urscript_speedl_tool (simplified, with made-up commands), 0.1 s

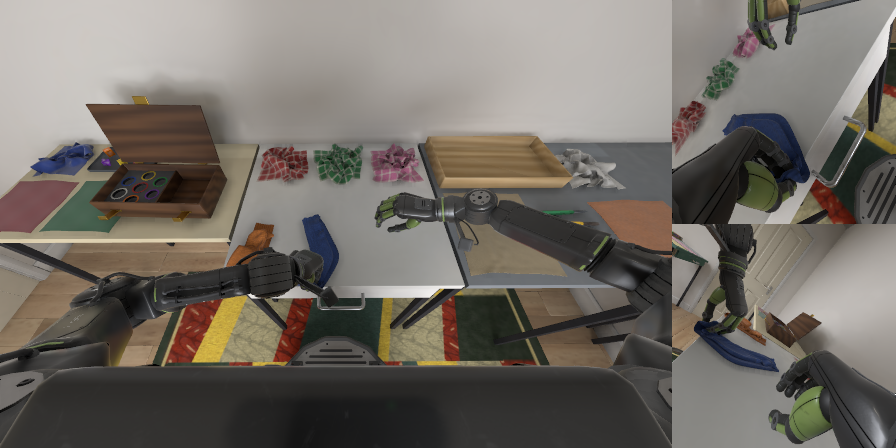R 138 512 351, -48 87 12, -85 -49 21, 24, tips 15 27 124, 21 66 125, 4 67 125, -13 67 122, -27 68 110. L -65 562 205, -6 99 -14, -41 -15 -90, 6, tips 15 -36 124, 21 -57 125, 4 -58 124, -12 -53 122, -28 -56 109. Base. Head 0 55. Camera 1363, 0 82 57, 100 0 0

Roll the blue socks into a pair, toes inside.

right: speedl(in_tool([0.000, 0.000, 0.000, 0.00, 0.00, 0.00]), a=5)
right: rq_move(191)
right: set_thumb([0.000, 0.000, 0.000])
right: set_index([0.000, 0.000, 0.000])
right: set_middle([0.000, 0.000, 0.000])
right: set_ring([0.000, 0.000, 0.000])
right: set_little([0.000, 0.000, 0.000])
left: speedl(in_tool([0.002, -0.014, -0.011, -0.62, -0.01, 0.00]), a=5)
left: rq_move(255)
left: set_thumb([0.001, -0.047, -0.016])
left: set_index([-0.003, 0.025, -0.006])
left: set_middle([0.000, 0.010, -0.004])
left: set_ring([0.000, 0.000, 0.000])
left: set_little([0.000, 0.000, 0.000])
set_base([0.000, 0.000, 0.00])
set_head([0.00, 0.00])
